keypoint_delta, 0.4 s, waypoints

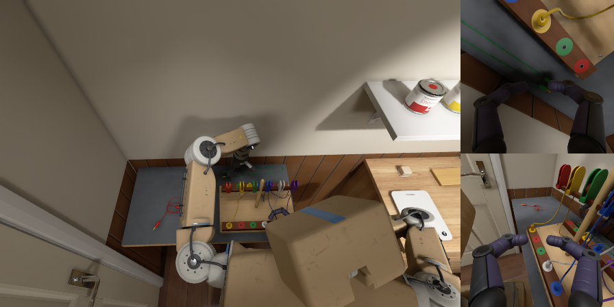R 139 854 284, -91 29 28, 29 0 96, 27, tips 0 -22 130, 0 22 130. L 39 945 560, -6 100 5, -70 -1 -71, 30, tips 0 24 130, 0 -22 131. Base. Camera 1012, 0 82 57, 100 0 0

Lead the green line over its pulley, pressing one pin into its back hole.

R500500500499500496501500504t500500500i500500500 L503522507506500503496499497t500498500i500500499 B500500500
